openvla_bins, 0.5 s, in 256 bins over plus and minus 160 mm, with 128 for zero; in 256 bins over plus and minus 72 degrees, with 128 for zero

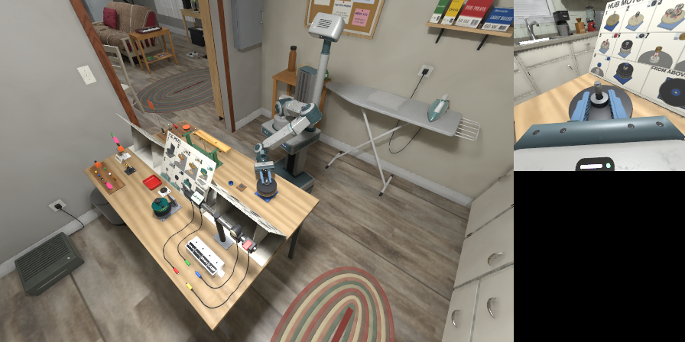R 54 61 1189, 13 85 -52, -99 11 -8, 31. Base. Camera 1811, -1 -69 -72

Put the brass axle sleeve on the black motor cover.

128 128 128 128 128 128 106 128 128 128
